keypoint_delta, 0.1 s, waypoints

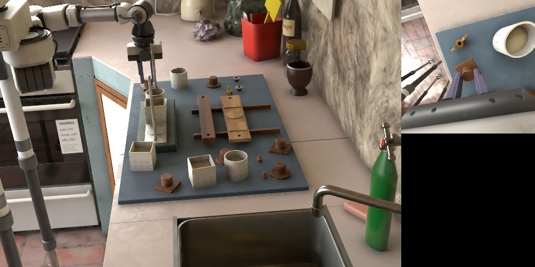R -214 699 1697, 0 100 0, 100 0 6, 27. Base. Camera 767, -3 48 88, 100 6 0

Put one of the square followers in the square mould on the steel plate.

R530470480507500500493500500 B499500500
